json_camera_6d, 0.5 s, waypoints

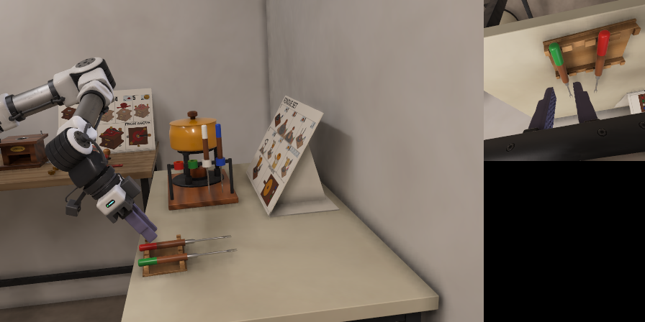R -185 142 907, 61 73 31, -19 -24 95, 27. Base. Camera 445, -6 -97 -25
{"arm": {"position": [-0.185, 0.142, 0.907], "rotation": [-0.771, 0.636, 0.009, -0.188, -0.242, 0.952], "gripper": 0.027}, "base": [0.000, 0.000, 0.000]}

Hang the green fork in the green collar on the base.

{"arm": {"position": [-0.169, 0.198, 0.923], "rotation": [-0.771, 0.637, 0.008, -0.189, -0.241, 0.952], "gripper": 0.027}, "base": [0.000, 0.000, 0.000]}
